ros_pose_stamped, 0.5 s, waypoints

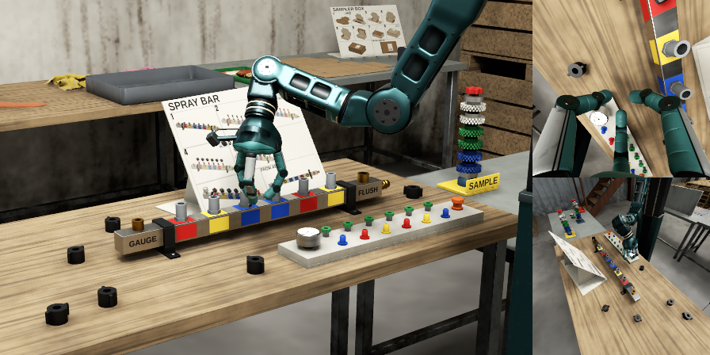R 456 177 125, 2 -1 -100, 36 -93 2, 30, tips 0 -25 152, 19 11 152, -19 11 152. Base. Camera -575 1468 647, 59 -76 -28, -79 -62 0
pose: {position: {x: 0.4560, y: 0.1775, z: 0.1255}, orientation: {x: 0.983, y: 0.182, z: 0.009, w: 0.006}}
gripper: {position: 0.0297}
thumb: {thumb_x: 0.0000, thumb_y: -0.0250, thumb_z: 0.1517}
index: {index_x: 0.0192, index_y: 0.0111, index_z: 0.1517}
middle: {middle_x: -0.0192, middle_y: 0.0111, middle_z: 0.1517}
base: {forward: 0.0000, left: 0.0000, turn_left: 0.000}

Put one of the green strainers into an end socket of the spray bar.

pose: {position: {x: 0.4331, y: 0.1456, z: 0.1153}, orientation: {x: 0.997, y: 0.073, z: 0.008, w: 0.007}}
gripper: {position: 0.0301}
thumb: {thumb_x: 0.0000, thumb_y: -0.0230, thumb_z: 0.1528}
index: {index_x: 0.0205, index_y: 0.0121, index_z: 0.1523}
middle: {middle_x: -0.0202, middle_y: 0.0120, middle_z: 0.1523}
